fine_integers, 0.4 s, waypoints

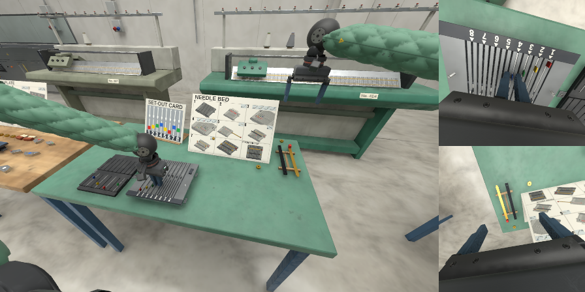R 803 -184 369, 0 0 -100, 0 100 0, 110. L 522 371 55, 0 0 -100, 1 100 0, 12. Base. Head 12 37. Camera 148 19 589, 78 16 -60, 20 -98 0
80307,-18377,36903,1,-31400,37,11000,52187,37133,5511,143,31393,29,1204,0,0,0,2018,6390

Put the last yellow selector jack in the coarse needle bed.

80293,-18426,36903,4,-31417,20,11000,52272,37250,6749,147,31385,49,1181,10,32,-3,2024,6391
